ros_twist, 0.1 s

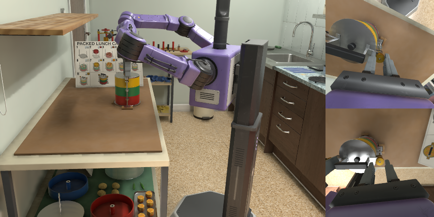R 547 -4 222, 0 0 -100, 64 -76 0, 31. L 468 132 191, 0 0 -100, -65 76 0, 24. Base. Camera -309 1432 536, 38 -86 -33, -91 -41 2

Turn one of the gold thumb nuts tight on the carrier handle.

right_twist: {linear: {x: 0.001, y: -0.002, z: -0.078}, angular: {x: 0.00, y: 0.00, z: 0.00}}
right_gripper: {position: 0.031}
left_twist: {linear: {x: 0.000, y: 0.000, z: 0.000}, angular: {x: 0.00, y: 0.00, z: 0.00}}
left_gripper: {position: 0.000}
cmd_vel: {linear: {x: 0.000, y: 0.000}, angular: {z: 0.00}}
